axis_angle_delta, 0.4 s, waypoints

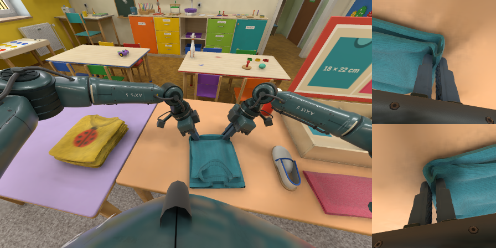R 450 -180 30, -4 41 -91, -100 3 6, 8. L 453 -62 29, -7 -41 -91, 100 -4 -7, 7. Base. Head -3 45. Camera 110 -4 446, 71 -4 -71, -5 -100 0

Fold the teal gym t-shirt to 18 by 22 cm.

right position: 2.1 1.4 -0.1; rotation: -0.02 -0.04 1.00 9.8; gripper: 0.6
left position: 0.0 1.4 -0.1; rotation: 0.00 0.05 1.00 10.3; gripper: 0.4
base: 0.0 0.0 0.0
head: 0.1 0.0
